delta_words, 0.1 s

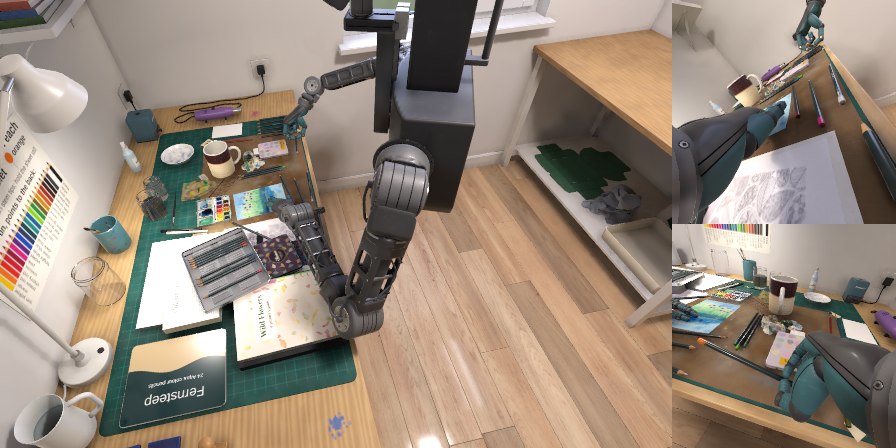R -205 891 1259, 7 91 -41, -99 1 -15, 0, tips 18 37 105, 19 54 108, 6 44 63, -10 42 57. L -218 952 875, -14 97 21, 55 26 -80, 21, tips 55 -104 75, 23 -133 108, 4 -146 109, -15 -135 107. Base. Camera 1678, -3 75 67, 100 5 0

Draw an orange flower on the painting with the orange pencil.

R left 12 up 12 near 48 tipnear 3 tipright 1t502515491i503484489m500500500r500501499 L right 4 down 12 near 5 tipnear 3 tipright 2 close 15t500500500i500510507m500502502r500503503
